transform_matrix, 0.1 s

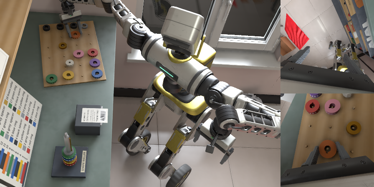R 64 -666 25, 14 50 -86, 97 -26 1, 54. L 260 338 285, 0 0 -100, 0 -100 0, 110. Base. Camera 917 488 1323, -50 -37 -78, -69 72 9
right matrix: 0.218 0.966 0.138 0.064 0.829 -0.258 0.495 -0.666 0.514 0.006 -0.858 0.025; gripper: 0.054
left matrix: 1.000 0.001 0.000 0.260 0.001 -1.000 0.000 0.338 0.000 0.000 -1.000 0.285; gripper: 0.110
base: 0.000 0.000 0.000

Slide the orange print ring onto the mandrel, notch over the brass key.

right matrix: 0.219 0.966 0.138 0.064 0.830 -0.259 0.495 -0.666 0.514 0.006 -0.858 0.031; gripper: 0.044
